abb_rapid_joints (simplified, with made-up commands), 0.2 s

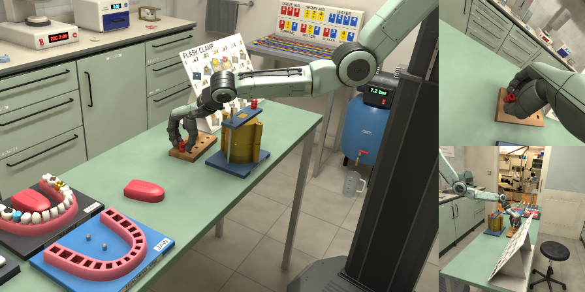R joints 49 26 56 -32 -55 54, 458 -545 896, 0 -5 -100, -1 -100 5, 28, tips 19 33 148, 31 80 150, 8 80 150, -13 48 79. Torso joints 836. Base. Camera 1207 251 1489, -67 -57 -48, -68 73 6
MoveAbsJ [48.7,26.2,56.0,-31.8,-54.6,54.2], v10, fine, tool0;
g_MoveTo 27.9;
Set_thumb [19.2,32.7,148.5];
Set_index [30.6,79.5,149.8];
Set_middle [7.9,79.8,149.6];
Set_ring [-13.5,48.1,79.2];
Set_torso [836.5];
Set_base [0.0,0.0,0.0];

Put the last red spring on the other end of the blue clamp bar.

MoveAbsJ [48.7,26.1,56.0,-31.8,-54.7,54.2], v10, fine, tool0;
g_MoveTo 19.6;
Set_thumb [19.2,37.7,148.5];
Set_index [30.6,74.5,149.8];
Set_middle [7.9,75.8,149.6];
Set_ring [-13.4,48.0,78.9];
Set_base [0.1,0.0,0.0];
